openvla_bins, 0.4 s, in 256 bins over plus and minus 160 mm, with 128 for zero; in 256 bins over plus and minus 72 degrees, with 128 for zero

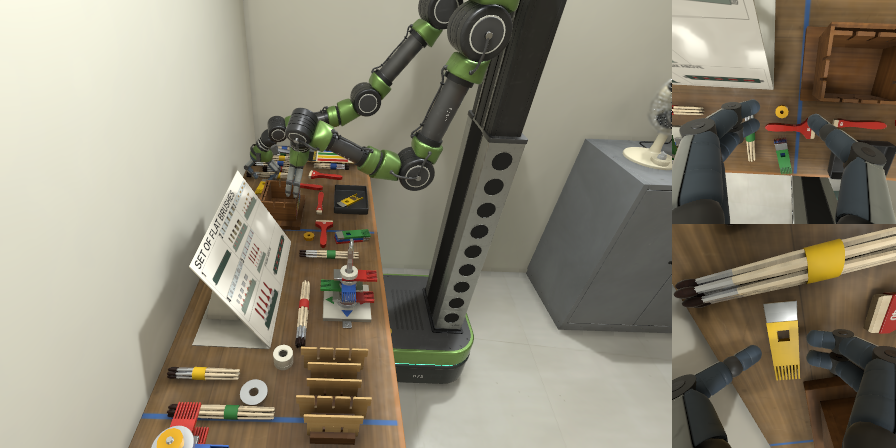R -296 -182 1565, -3 81 59, 99 10 -8, 44, tips 0 -31 129, 12 30 131, -12 30 131. L -131 -116 1195, -20 81 55, 7 -55 84, 53, tips 0 35 145, 12 -34 147, -12 -35 146. Base. Camera 808, 4 -81 -59

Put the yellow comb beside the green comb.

127 138 135 128 128 128 89 128 128 128 128 128 128 128 128 128 128 128 128 128 128 128 107 128 128 128 128 128 128 128 128 128 128 128 128
